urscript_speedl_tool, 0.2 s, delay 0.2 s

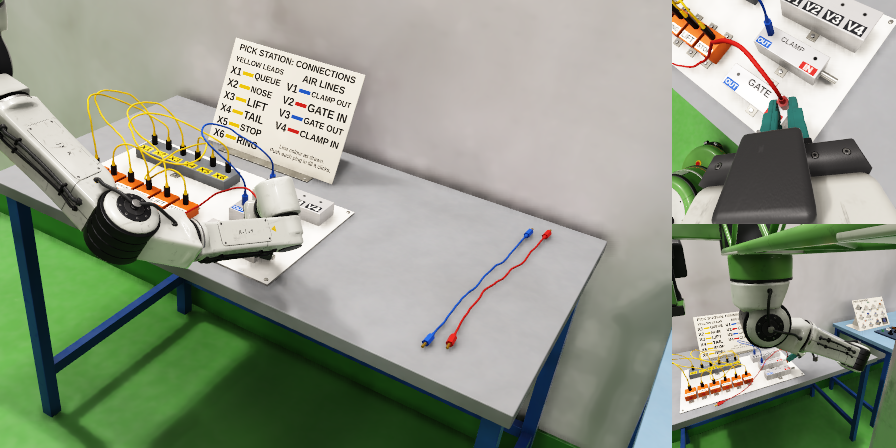R -89 864 1373, -17 70 69, 97 -1 24, 15. Base. Camera 1813, 4 53 85, 100 -8 0

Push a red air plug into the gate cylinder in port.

speedl(in_tool([0.008, -0.014, 0.011, 0.00, 0.00, 0.00]), a=5)
rq_move(255)
set_base([0.000, 0.000, 0.00])
